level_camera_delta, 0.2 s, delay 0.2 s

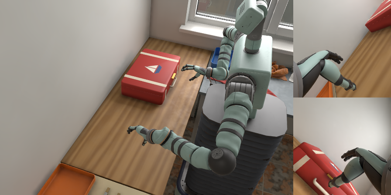R 291 1027 1370, -73 65 19, -64 -76 16, 73, tips 12 -3 105, 18 82 105, 4 82 105. L 2 1028 867, -31 92 23, 74 38 -56, 74, tips 12 4 104, 18 -83 106, 3 -82 105. Base. Camera 1171, 3 67 75, 100 -4 0

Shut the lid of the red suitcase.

R503498495500498499507t501496500i500503500m500504500 L500500500500500500505t500503500i499497500m500497500
